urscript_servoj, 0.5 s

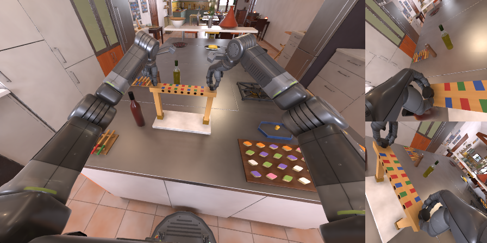R joints 86 20 -61 61 64 -76 12, 655 -113 293, -1 -1 -100, 91 40 -1, 25, tips 15 27 124, 24 67 125, 6 67 125, -10 40 63, -21 39 57. L joints 82 14 -47 55 28 -92 46, 682 196 291, 0 0 -100, -91 -40 0, 26, tips 17 -27 124, 23 -68 125, 6 -67 125, -10 -40 63, -21 -39 57. Torso joints 392. Base. Head 4 45. Camera 76 5 607, 70 4 -71, 6 -100 0
servoj([1.5059, 0.3501, -1.0630, 1.0628, 1.1228, -1.3342, 0.2066]) # right
rq_move(188) # right
set_thumb([0.015, 0.027, 0.124]) # right
set_index([0.024, 0.067, 0.125]) # right
set_middle([0.006, 0.067, 0.125]) # right
set_ring([-0.010, 0.040, 0.063]) # right
set_little([-0.021, 0.039, 0.057]) # right
servoj([1.4300, 0.2474, -0.8241, 0.9590, 0.4929, -1.6139, 0.8008]) # left
rq_move(187) # left
set_thumb([0.017, -0.027, 0.124]) # left
set_index([0.023, -0.068, 0.125]) # left
set_middle([0.006, -0.067, 0.125]) # left
set_ring([-0.010, -0.040, 0.063]) # left
set_little([-0.021, -0.039, 0.057]) # left
set_torso([0.392])
set_base([0.000, 0.000, 0.0000])
set_head([0.0625, 0.7858])

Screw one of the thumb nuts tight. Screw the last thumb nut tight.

servoj([1.5715, 0.1653, -1.1851, 0.9832, 0.7153, -1.6892, 1.1906]) # right
rq_move(223) # right
set_thumb([0.016, 0.026, 0.124]) # right
set_middle([0.005, 0.067, 0.124]) # right
set_little([-0.021, 0.039, 0.056]) # right
servoj([1.4461, 0.3241, -0.7016, 0.7916, 1.0345, -1.4024, -0.2864]) # left
rq_move(222) # left
set_index([0.023, -0.069, 0.125]) # left
set_middle([0.006, -0.068, 0.125]) # left
set_little([-0.021, -0.039, 0.056]) # left
set_base([0.000, 0.000, -0.0002])
set_head([0.0600, 0.7858])
